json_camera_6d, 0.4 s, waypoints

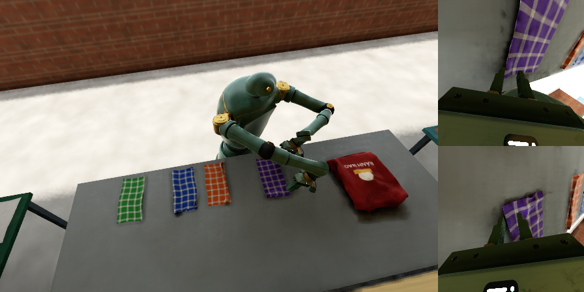R 406 243 1216, -53 60 60, -84 -25 -49, 26. L 377 67 1356, -52 59 62, -84 -24 -48, 26. Base. Camera 1955, -4 -62 -78
{"right": {"position": [0.406, 0.243, 1.216], "rotation": [0.141, 0.761, -0.634, -0.835, -0.252, -0.488], "gripper": 0.026}, "left": {"position": [0.377, 0.067, 1.356], "rotation": [0.137, 0.774, -0.619, -0.841, -0.239, -0.485], "gripper": 0.026}, "base": [0.000, 0.000, 0.000]}

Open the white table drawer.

{"right": {"position": [0.425, 0.224, 1.192], "rotation": [0.139, 0.763, -0.631, -0.928, -0.122, -0.352], "gripper": 0.030}, "left": {"position": [0.396, 0.048, 1.332], "rotation": [0.139, 0.774, -0.618, -0.930, -0.112, -0.350], "gripper": 0.030}, "base": [0.000, 0.000, 0.001]}
